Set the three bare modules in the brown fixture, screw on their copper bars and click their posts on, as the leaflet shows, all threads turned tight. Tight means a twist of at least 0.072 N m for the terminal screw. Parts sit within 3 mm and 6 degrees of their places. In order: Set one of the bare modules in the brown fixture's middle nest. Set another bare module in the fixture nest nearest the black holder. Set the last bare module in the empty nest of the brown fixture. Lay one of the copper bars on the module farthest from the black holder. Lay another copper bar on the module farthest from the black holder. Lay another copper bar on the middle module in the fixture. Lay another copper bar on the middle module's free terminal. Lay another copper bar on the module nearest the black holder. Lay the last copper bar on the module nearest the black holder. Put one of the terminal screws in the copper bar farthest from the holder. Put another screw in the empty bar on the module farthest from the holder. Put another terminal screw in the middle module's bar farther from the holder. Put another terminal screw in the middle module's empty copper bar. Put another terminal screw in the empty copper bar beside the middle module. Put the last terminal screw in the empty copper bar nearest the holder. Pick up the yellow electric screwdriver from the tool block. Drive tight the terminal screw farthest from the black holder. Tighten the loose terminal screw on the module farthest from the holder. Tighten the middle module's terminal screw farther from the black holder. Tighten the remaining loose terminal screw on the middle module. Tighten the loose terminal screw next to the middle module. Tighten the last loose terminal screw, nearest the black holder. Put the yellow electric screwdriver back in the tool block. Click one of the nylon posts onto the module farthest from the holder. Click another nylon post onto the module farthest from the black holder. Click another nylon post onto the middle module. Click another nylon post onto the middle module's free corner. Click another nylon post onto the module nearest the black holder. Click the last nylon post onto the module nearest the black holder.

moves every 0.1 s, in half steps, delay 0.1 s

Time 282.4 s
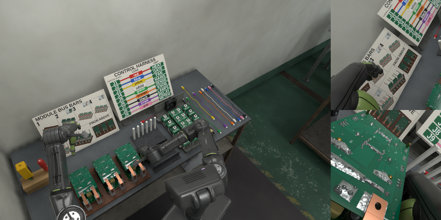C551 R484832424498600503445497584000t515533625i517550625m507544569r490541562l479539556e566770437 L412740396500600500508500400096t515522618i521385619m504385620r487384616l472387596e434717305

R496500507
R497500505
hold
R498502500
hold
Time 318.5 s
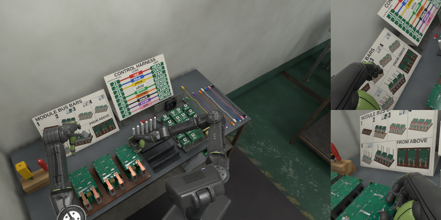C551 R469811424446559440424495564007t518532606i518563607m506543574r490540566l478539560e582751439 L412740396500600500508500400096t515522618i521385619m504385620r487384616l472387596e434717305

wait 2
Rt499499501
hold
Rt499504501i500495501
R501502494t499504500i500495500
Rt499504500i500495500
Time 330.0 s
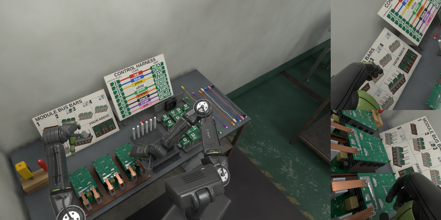C551 R479803409496597522403491523009t517530606i518564608m506543574r490540566l478539559e561728436 L412740396500600500508500400096t515522618i521385619m504385620r487384616l472387596e434717305

R502452501473498506500e553486498
R502462501475498508500
R502474501483500506500
R500484500490500502500
hold
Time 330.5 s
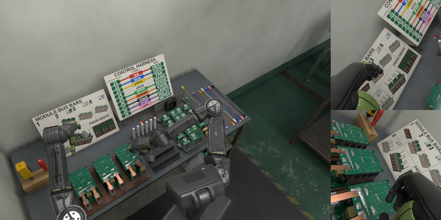C551 R480793410491600503403490524009t517530606i518564608m506543574r490540566l478539559e574726435 L412740396500600500508500400096t515522618i521385619m504385620r487384616l472387596e434717305

hold
hold
hold
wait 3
R501500498
hold
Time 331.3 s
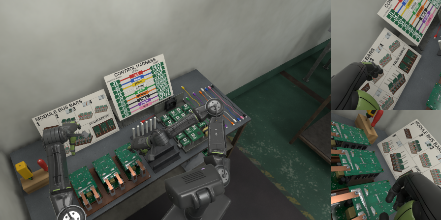C551 R479793410491600502403491524009t517530606i518564608m506543574r490540566l478539559e574726435 L412740396500600500508500400096t515522618i521385619m504385620r487384616l472387596e434717305

hold
hold
B502499496
B506494485
B512488470
B518482455
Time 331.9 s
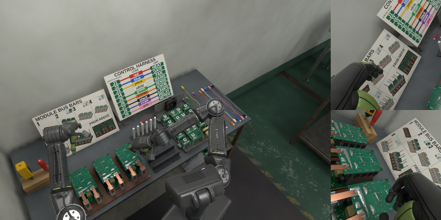C551 R481793411491600503404491526009t517530606i518564608m506543574r490540566l478539559e576726436 L413740399500600500507500400096t515522618i521385619m504385620r487384616l472387596e434717309

B523477442
B527473433
R504498501 B528471430
B527471431
B525474435
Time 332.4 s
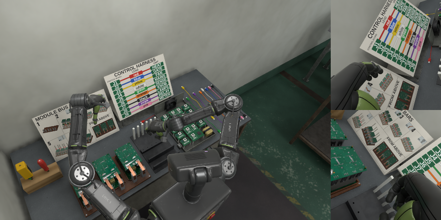C551 R503794441492600504412491546009t517530606i518564608m506543574r490540566l478539559e602726444 L435741444500600499485500401096t515522618i521385619m504385620r487384616l472387596e436717350

B522477443
B518482455
B512488470
B506495485
hold
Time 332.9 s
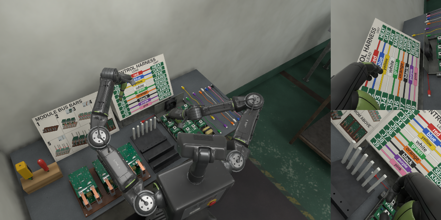C551 R530793462493600505422491562009t517530606i518564608m506543574r490540566l478539559e626726446 L463740479500600499466499406096t515522618i521385619m504385620r487384616l472387596e444717386

hold
hold
hold
hold
hold
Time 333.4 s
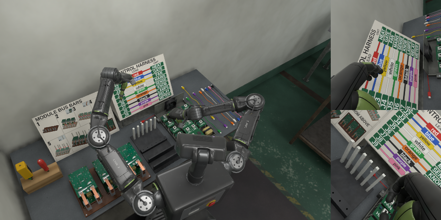C551 R529793462493600506422491562009t517530606i518564608m506543574r490540566l478539559e626726445 L462740478500600500466500406096t515522618i521385619m504385620r487384616l472387596e445717386

hold
hold
hold
hold
Lt500499500i501501501
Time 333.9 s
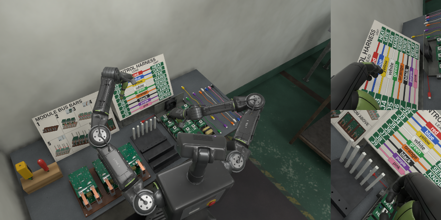C551 R529793462493600506422491562009t517530606i518564608m506543574r490540566l478539559e626726445 L463740478500600500466500406096t515522618i521385619m504385620r487384616l472387596e445717386

Lt500497502i501503503m500502502r500501501
Lt500494503i500506504m500505503r500504502l500502502
Lt500492504i500508504m500508504r500507504l500505504
Lt500493503i500507503m500507504r500508504l500507505
Ll500506504
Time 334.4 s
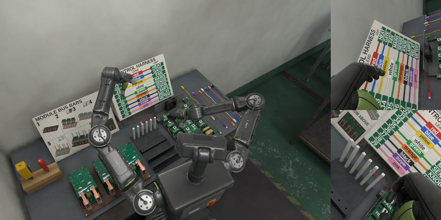C551 R529793462493600506422491562009t517530606i518564608m506543574r490540566l478539559e626726445 L463740478500600500466500406096t515515621i521392623m504390623r487389619l472390599e445717386

hold
hold
L489500488500498500500t500494502i500503501m500504500r500505500l500503502
L476504479500494500500t500482502i500512501m500512500r500513500l500509505
L454510462500490500500m500512500r500513500
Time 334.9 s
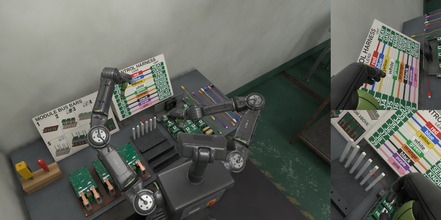C551 R530793462493600506422491562009t517530606i518564608m506543574r490540566l478539559e626726445 L460741477500600500468500405093t515506624i521398625m504397625r488398621l472398603e442717384

L436514447500486500500i500512500m500512500r500513500l500508504
L421516437500484500500t500503499i500502500m500501500r500505500l500505502e443506433
L418518433500484500500t501491500i500507501m500504500r500506500l500507503
L416520432500482500500t500498500i500505500m500505500l500503501
L418518433500482500500i500504500m500505500l500503501
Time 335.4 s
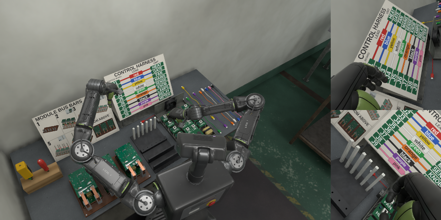C551 R529793462493600506422491562009t517530606i518564608m506543574r490540566l478539559e626726445 L442745462500600500480500402070t515493625i521410626m504407625r488411621l472408608e430719370

L418518433500482500500t500501500i500498500m500501500
L418518433500482500500t501484499i500506500m500504500e467516432
L416520434500480500500t500501500i500499500m500501500e474516432
L418518433500480500500t500490499i500507499m500505499e477520438
L420518433498482500500t499509500i500498500m500500499e480524443
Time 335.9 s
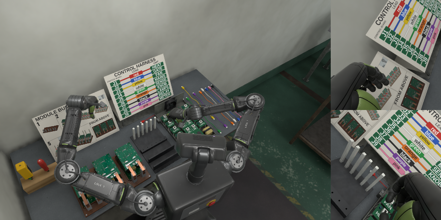C551 R529793462493600506422491562009t517530606i518564608m506543574r490540566l478539559e626726445 L418752443500600500500500400058t515487625i521414626m504413625r488413621l472410609e418726347

L418518433500482500500m500499500e484522442
L419520435500482500500m500498501
L417518436500482500500
L419518435498482500500
L418520433499482502500
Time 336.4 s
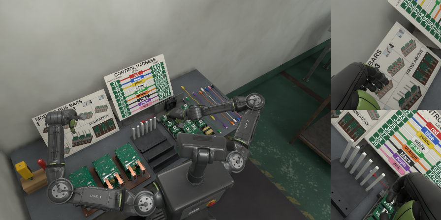C551 R529793462493600506422491562009t517530606i518564608m506543574r490540566l478539559e626726446 L397757427501600501515500401064t515492625i521414626m504412626r488413621l472410609e415731334

L418518433500482502500
L418516433500482500500e499514463
L421518435500482500500
L421516437500482502500
L419518435500480502500
